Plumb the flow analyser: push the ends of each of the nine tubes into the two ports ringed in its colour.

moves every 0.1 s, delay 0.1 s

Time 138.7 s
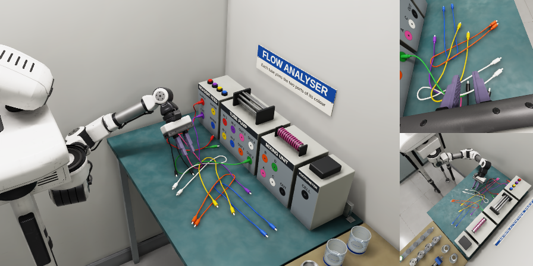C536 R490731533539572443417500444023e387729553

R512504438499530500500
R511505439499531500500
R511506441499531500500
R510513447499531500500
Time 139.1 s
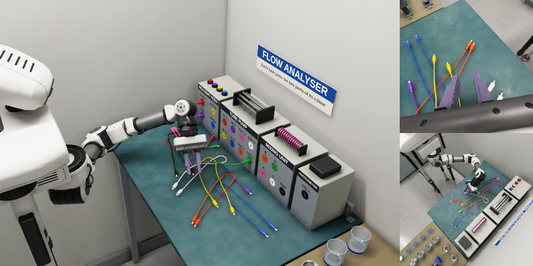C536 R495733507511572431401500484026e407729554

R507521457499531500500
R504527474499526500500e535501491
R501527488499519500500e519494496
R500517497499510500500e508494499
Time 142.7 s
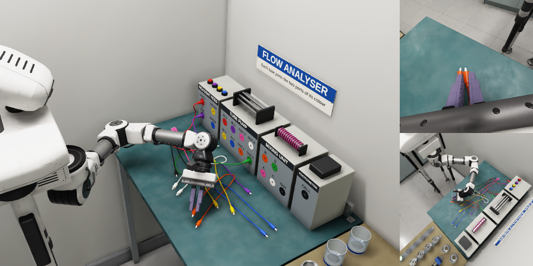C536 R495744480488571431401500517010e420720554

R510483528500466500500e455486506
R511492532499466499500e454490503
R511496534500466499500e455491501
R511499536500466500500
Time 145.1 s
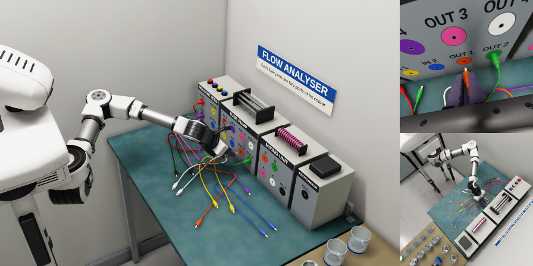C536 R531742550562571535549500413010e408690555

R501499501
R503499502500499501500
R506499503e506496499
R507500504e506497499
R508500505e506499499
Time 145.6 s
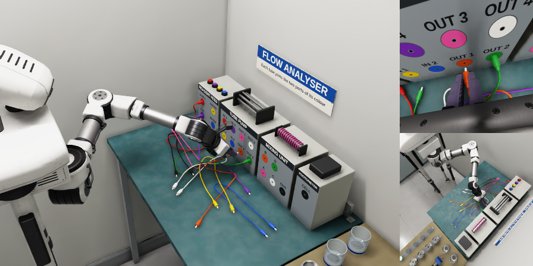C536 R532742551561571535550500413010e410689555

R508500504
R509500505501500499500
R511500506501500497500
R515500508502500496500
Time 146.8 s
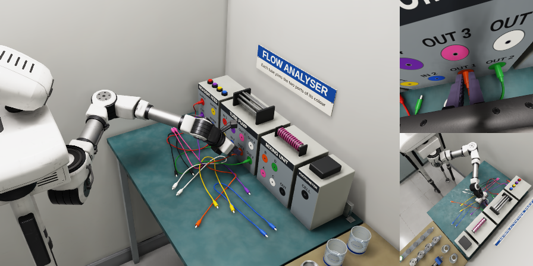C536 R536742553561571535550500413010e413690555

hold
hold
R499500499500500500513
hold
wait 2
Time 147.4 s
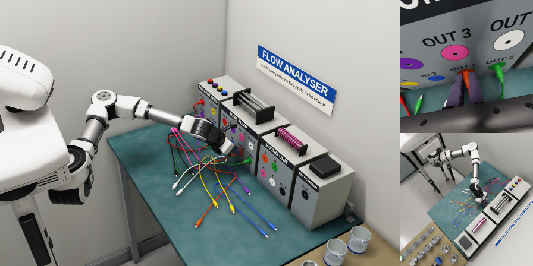C536 R536742553561571536550500413010e413690555

hold
hold
hold
hold
R495495497
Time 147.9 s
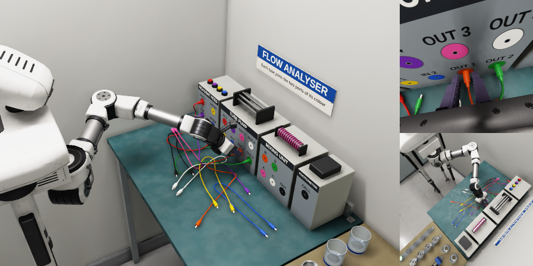C536 R536742553561571535550500413023e413690555

R488488493500501500500
R475476485500508500500
R468468477500515500500e457479498
R473471463500523500500
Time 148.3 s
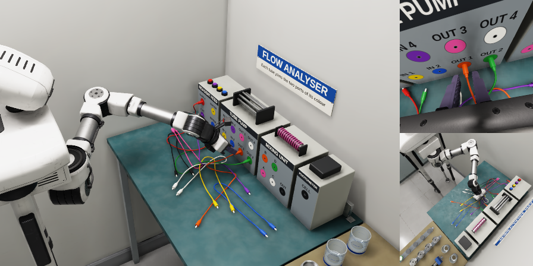C536 R529735548564571531544500410023e407687555

R487480449499528500500
R504492441499530501500
R516500439500530501500
R522505437500530500500
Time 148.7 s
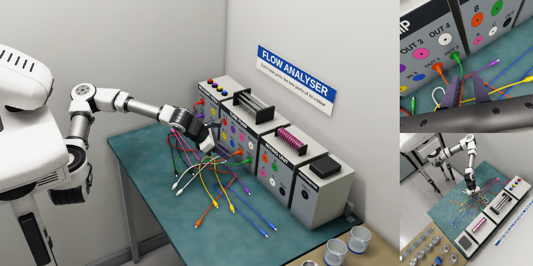C536 R525728528570571505507500400023e397683554

R522506438499529500503
R522505438499529500500
R521505439499529500500
R521506439500529500500
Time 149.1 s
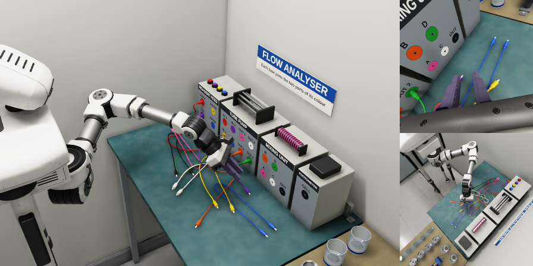C536 R535730502566571476466500406024e411689555

R520508441500529500500
R518515445500529500500
R515523453499528500500
R509528470499523500500
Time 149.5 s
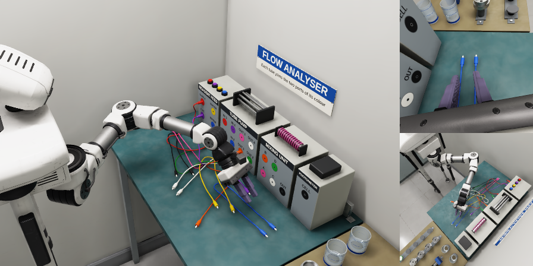C536 R543735478551571451431500428026e432699552

R503527487500515500500
R500517497500507499500
R500507500
hold
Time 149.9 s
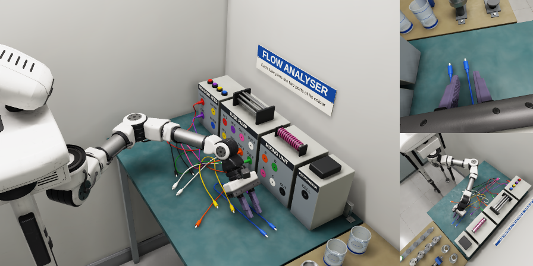C536 R544744473541570442418500442026e440710549

hold
R508507489
R515514479
R516519477501501500500
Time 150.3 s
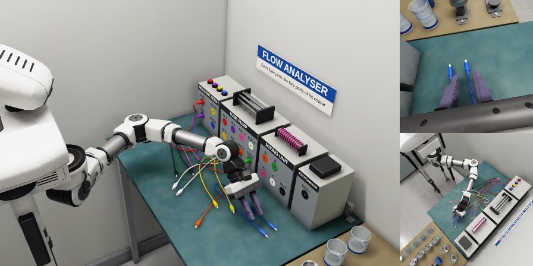C536 R546746470541570442419500442026e441710548

R512519484
R506515490500500500500
R502512496500500500474
R500506499500500500500
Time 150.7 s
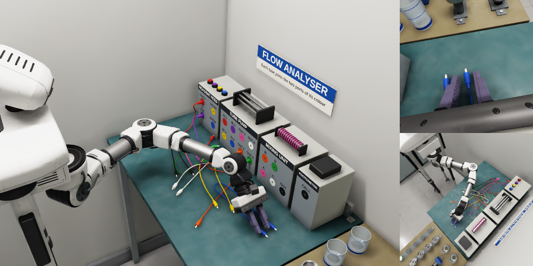C536 R551753464540571442418500443026e448713544

R500502500
hold
hold
hold
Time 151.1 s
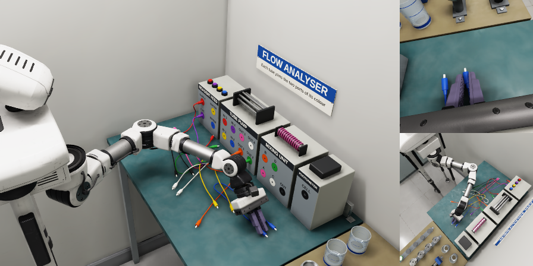C536 R551754464540571442418500443010e449714544

hold
hold
R500484501500495500500
R499467504500490500500
R493455516500483500500
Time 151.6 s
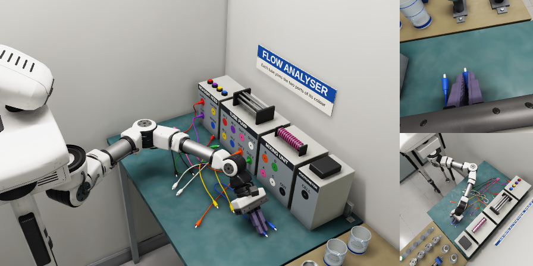C536 R551752464542571443420500441008e448712544

R486456530500477500500
R478470546500475500500
R472486555500476500500
R469497560500477500500
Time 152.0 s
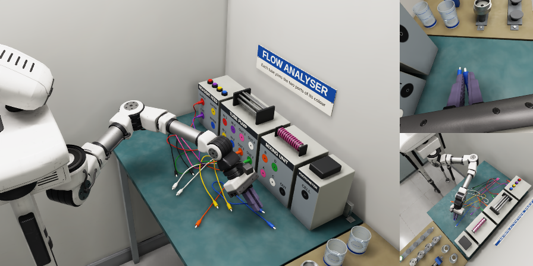C536 R545736475557571458440500420008e436695550

R468500560500477500500
R468500560500478500500
R469500560500478500500
R469500560500477500500
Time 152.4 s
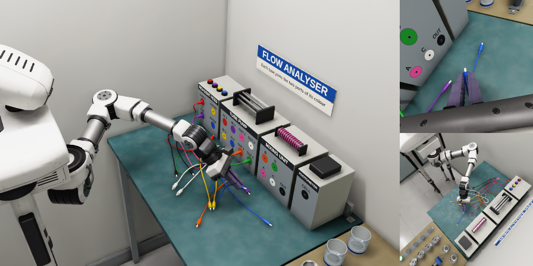C536 R532735500567570478469500405008e412689555

R468499559500477500500
R468499559500478501500
R468500560500478501500
R470501561501477500500
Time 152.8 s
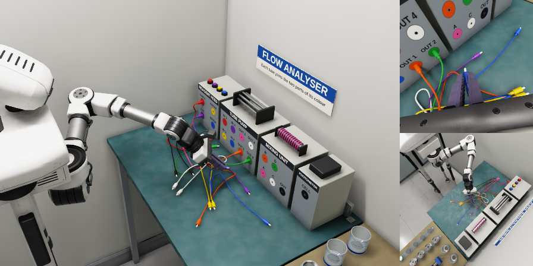C536 R519735525571571500501500400008e392687555

R475503560501477500500
R491509554500478500500
R510515547500479500500
R526518536501483501500e535508508
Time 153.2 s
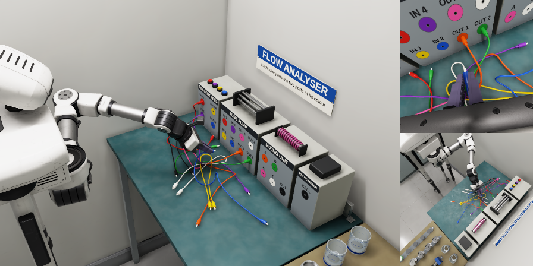C536 R509736549567571523533499405008e381688553

R534517526501488501500e542507507
R531510517e535504504
R523503511
R512500505500500499500
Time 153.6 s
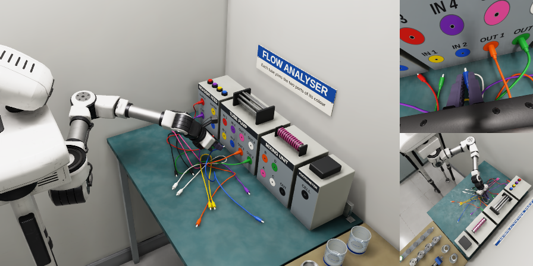C536 R521742561561571535549500413009e396691556

R505500501
hold
hold
hold
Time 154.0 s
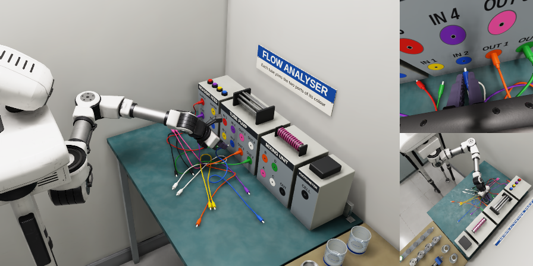C536 R524742563562571535549500413008e398692556

hold
hold
hold
R502499501500500501500
R504498502
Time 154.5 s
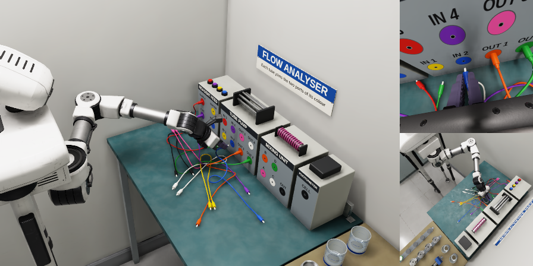C536 R524742563562571535549500413008e398692556

R506498504500500501500
R507499504
R508500504
R508500504
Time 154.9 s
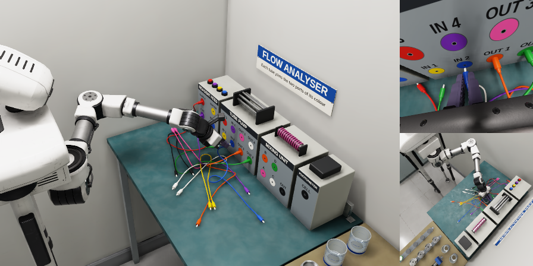C536 R526742564561571535549500413008e401691556

R509500505500500499500
R511500506501500498500
R514500508502500496500
R516500509503500495500
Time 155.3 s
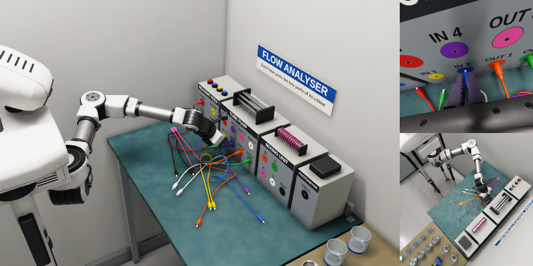C536 R528742566561572535549500413008e403692556

R514500508
R513500508502500496500
R510500506501500497500
R506500504501500498500
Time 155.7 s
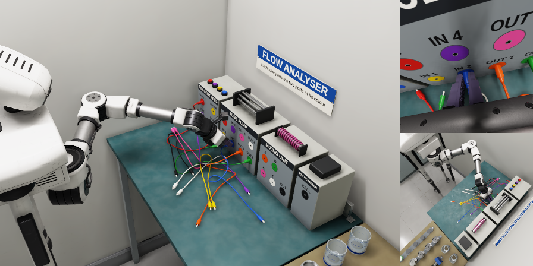C536 R529742566561571535549500413009e404693556

R502500501500500499500
R499499500500500500500
R499499499
hold
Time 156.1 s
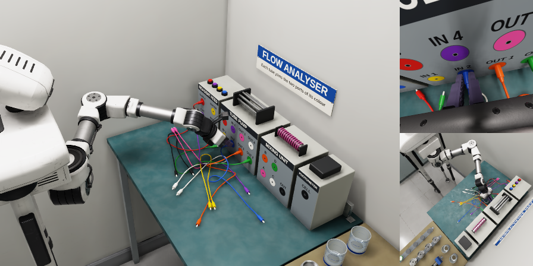C536 R529742566561571535549500413009e403692556

hold
R499499499500500500514
hold
hold
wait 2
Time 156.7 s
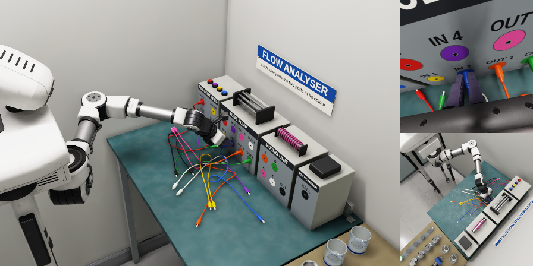C536 R529742566561571535550500413009e403692556

hold
hold
hold
R495495497500501500500
R487487492500502500500
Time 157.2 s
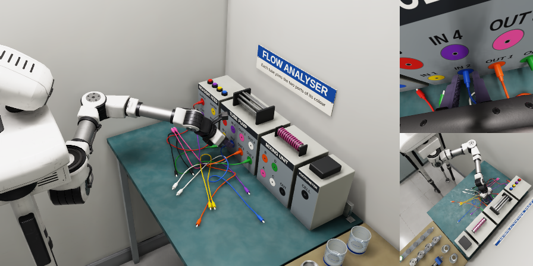C536 R529742566561571535550500413023e403692556

R474475484499509501500
R467468476499518501500
R476472469499526502500
R493483464499532502500
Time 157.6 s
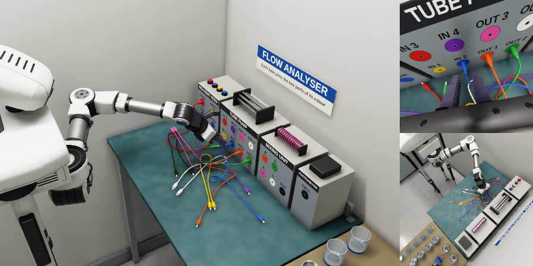C536 R520733560564572527538500408023e392687555

R510495462499535502500
R519502463499535502500
R524505463500535503500
R524507464500535503503
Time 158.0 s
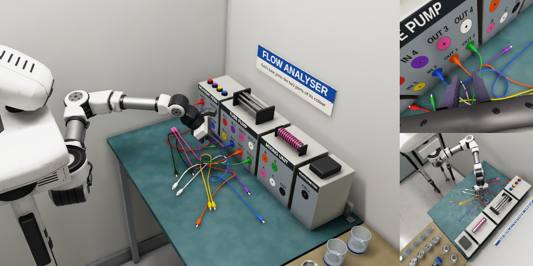C536 R521729545567574495493500400023e391692555

R524508465500535502500
R523510466501535501500
R521516468501535501500
R518522472501533502500
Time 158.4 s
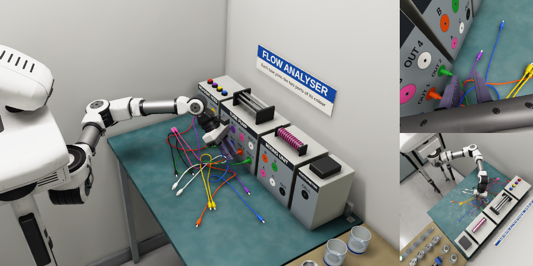C536 R531732531554576465446500416026e410702557

R512527481501526501500
R506528490501518500500
R501519497501509500500
hold
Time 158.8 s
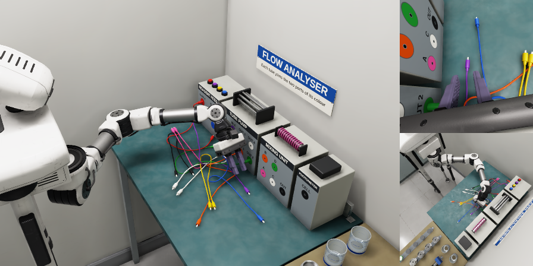C536 R536742522536577448418500442026e425710554

hold
hold
R508507490
R515515480
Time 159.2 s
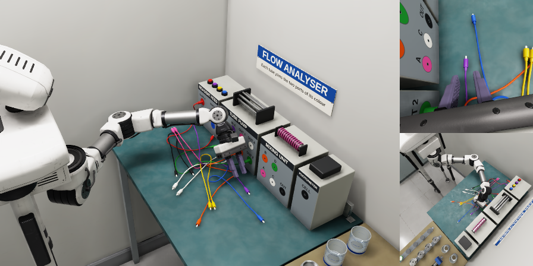C536 R536744522535578448417500444026e426711554

R515520477
R511519483
R506515491
R503512496500500500473
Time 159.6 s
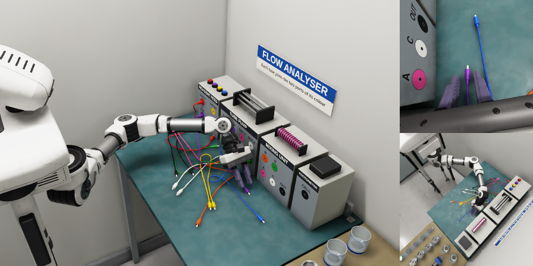C536 R542751514535578448417500444026e431714552

R501506499
R500502500
hold
hold
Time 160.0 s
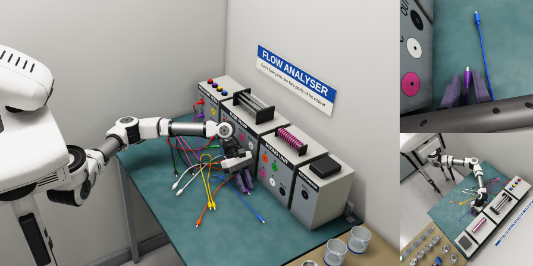C536 R542754513535578448417500444016e432716552

hold
hold
hold
R500486500500496500500
R500470502500491500500
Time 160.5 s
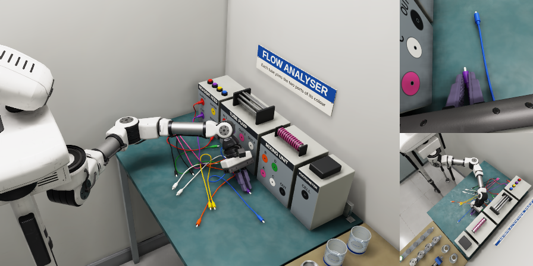C536 R542754513535578448417500444010e432716552

R495456509501483500500
R489454517500476500500
R481461526500471500500
R476472532500470500500
